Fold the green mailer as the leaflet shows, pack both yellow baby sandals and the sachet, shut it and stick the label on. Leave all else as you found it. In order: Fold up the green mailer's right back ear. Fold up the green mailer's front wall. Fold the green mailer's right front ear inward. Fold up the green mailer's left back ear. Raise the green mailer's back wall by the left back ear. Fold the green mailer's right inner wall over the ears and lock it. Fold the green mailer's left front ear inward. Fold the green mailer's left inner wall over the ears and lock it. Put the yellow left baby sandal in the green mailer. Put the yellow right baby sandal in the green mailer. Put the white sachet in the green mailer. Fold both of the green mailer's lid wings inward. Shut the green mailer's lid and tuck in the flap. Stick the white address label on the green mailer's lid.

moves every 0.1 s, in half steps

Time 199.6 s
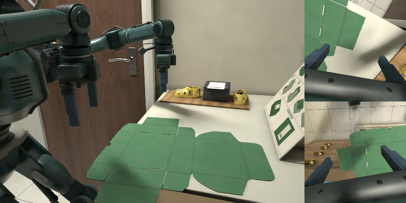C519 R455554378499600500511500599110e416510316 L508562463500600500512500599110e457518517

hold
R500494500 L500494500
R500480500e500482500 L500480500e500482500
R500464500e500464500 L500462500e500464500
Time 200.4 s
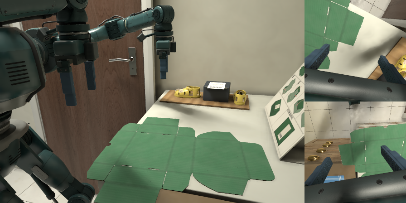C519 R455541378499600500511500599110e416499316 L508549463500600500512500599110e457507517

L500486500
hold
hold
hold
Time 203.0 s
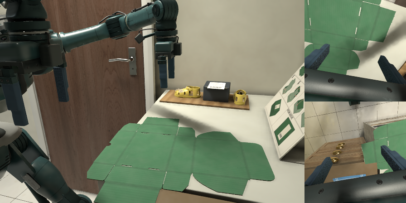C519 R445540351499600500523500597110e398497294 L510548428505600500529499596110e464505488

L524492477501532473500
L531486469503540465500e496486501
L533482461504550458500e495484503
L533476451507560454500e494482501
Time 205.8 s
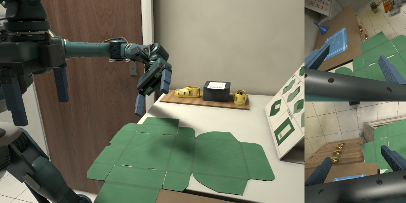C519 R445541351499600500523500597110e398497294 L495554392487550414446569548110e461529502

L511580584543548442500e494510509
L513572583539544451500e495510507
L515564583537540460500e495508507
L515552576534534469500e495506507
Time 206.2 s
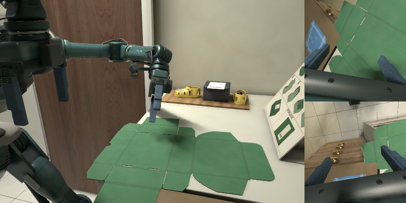C519 R445540351499600500523500597110e398497294 L498570409487576437493563577110e460531504

L514540569532530475500e497504505
L512532559527524480500e499498504
L510524549522520485500e499498504
L509516535516514491500e498500502
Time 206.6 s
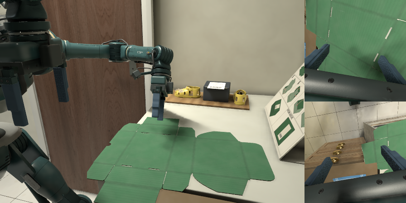C519 R445541351499600500523500597110e398497294 L501577421490588454517547587110e459531505

L504508522509508496500e498506500
L502504510e500500500
L500502502502500500500
hold
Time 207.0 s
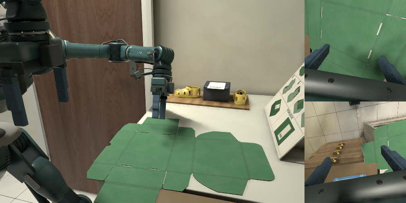C519 R445541351499600500523500597110e398497294 L502578425490591459521542588110e459531506

L500498498
L500500500500500500460
L500500500500500500460
L500502500500500500460
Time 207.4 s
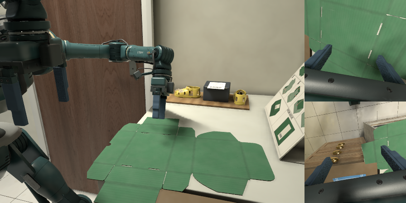C519 R445540351499600500523500597110e398497294 L501578424490591459521542588096e459531505

R528518509 L500504500500500500460
R567542521502500500500 L500504500500500500460
R594558530 L502504500498500500460
R600560533 L502504500498500500460
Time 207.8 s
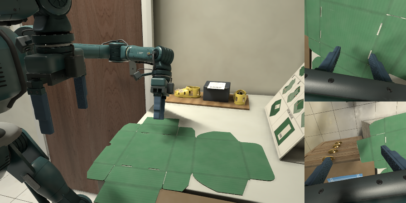C519 R457547354499600501523500597110e407499298 L501579424490591459521542588060e459531505

R600560533502500498500e569518551 L500504502500500500460
R600560531 L500504502500500500460
R600562531504500497500 L500506500500500500460
R600562531 L500506500500500500467
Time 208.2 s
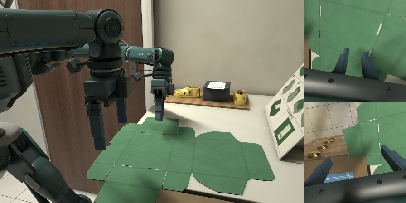C519 R477560361499600502523498597110e422504310 L502580424490590459521543588024e459532506

R600560531 L498508500
R600560531502502498500 L498508500
R598562531 L500516500
R596562530502500498500 L500526500
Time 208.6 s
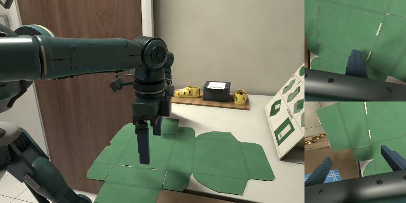C519 R498572367500600503523497597110e434513326 L501582424490591459521542588000e459533506

R578566523 L500546500
R552572516502500498500 L500564500
R526578507 L500564500
R511580502 L500546500
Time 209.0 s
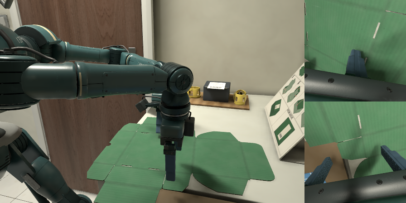C519 R510587371500600504523496597110e440523341 L501593424490591459521542588000e459537505

R504568499 L500530500
R502552500 L498530500
R502532502 L498532500
hold
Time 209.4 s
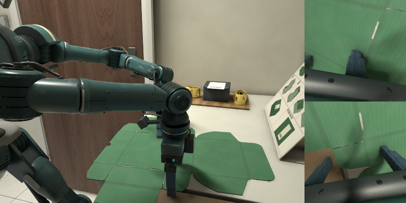C519 R510596371501600503523497597110e440529344 L502595424491590458521543588000e458539505

hold
hold
R504508507
R505502513
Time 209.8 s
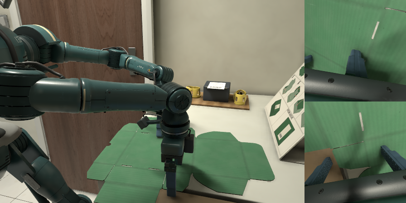C519 R510596371501600502523498597110e440529345 L502595424491590458521543588000e458539505

R506500519
R507500523
R507498513
R506494507
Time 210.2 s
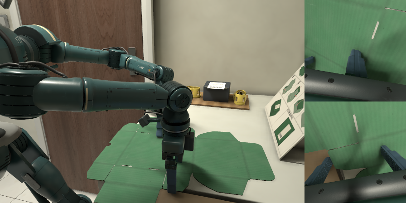C519 R510596373501600503523497597110e441529347 L502595424491590458521543588000e458539505

R506488507
R506482507
R504472511
R505464515504500499500
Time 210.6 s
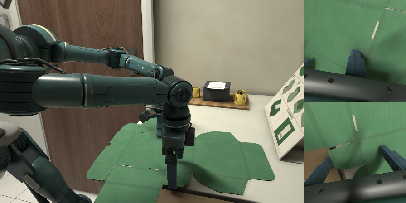C519 R511592374501600503523497597110e441527347 L502595424491590458521543588000e458539505

R507458523508500498500
R508458529512500498495
R509464533514498497500
R511472533512498498491
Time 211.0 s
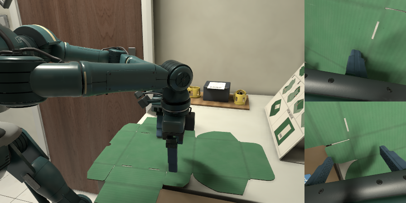C519 R511584379503600509523490597105e441523346 L502595424491590458521543588000e458539505

R510476531512500500500
R511482535512502500482
R511492533512500498500
R510500531512500498477
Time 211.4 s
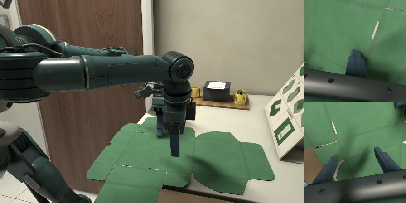C519 R513579386504598517523482596078e441522349 L502595424491590458521543588000e458539505

R510512529512500498500
R510522531512500498481
R510534529508500498500
R509544523504500499485
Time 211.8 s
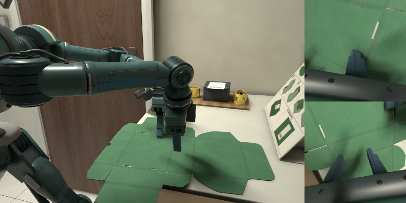C519 R515583391506597525522474594050e441525352 L502595424491590458521543588000e458539505

R507554515
R506556507
R505538503
R502516502
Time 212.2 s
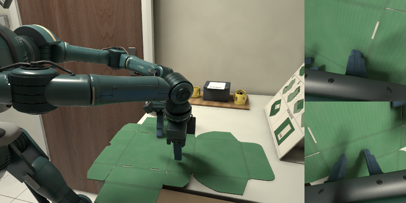C519 R515592394506597525522474594040e441531357 L502595424491590458521543588000e458539505

hold
hold
hold
hold
R506504499
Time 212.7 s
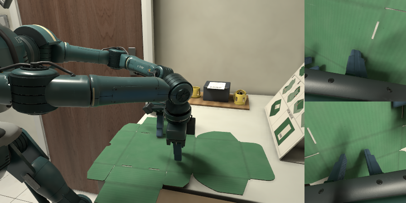C519 R515592394506597525522474594040e441531356 L502595424491590458521543588000e458539505

R506506501
R504506501
R504504501
hold
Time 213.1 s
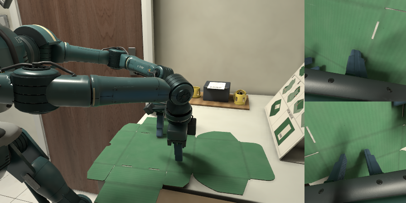C519 R516592394506597525522474594040e441531358 L502595424491590458521543588000e458539505

hold
R500476490496500503540
R498452478495500503540
R495458456488500502540
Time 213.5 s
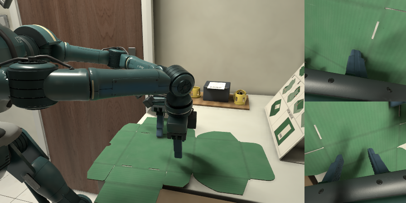C519 R515586391506597523522477595059e442528356 L502595424491590458521543588000e458539505

R490486441484500503540
R489504433483500506540
R489506433483500506537
R489510437485500505500
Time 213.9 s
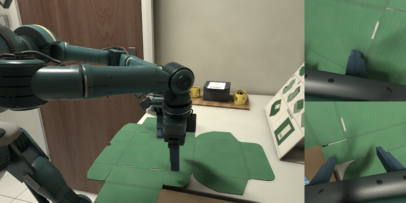C519 R512586377503599510523489597095e441525347 L502595424491590458521543588000e458539505

R489516445487500505500
R494536462490500502500
R498554482494500501500
R501556494
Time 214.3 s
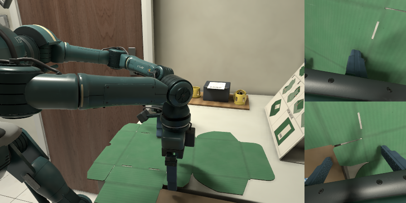C519 R510593370501600504523495597110e440527343 L502595424491590458521543588000e458539505

R502544498
R502524500
hold
hold
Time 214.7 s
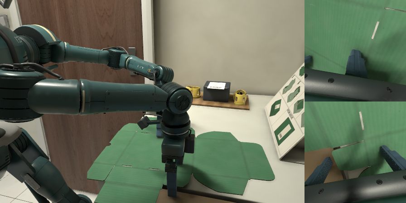C519 R510596370501600503523497597110e440529344 L502595424491590458521543588000e458539505

R506508507
R507504515
R509504523
R509504523
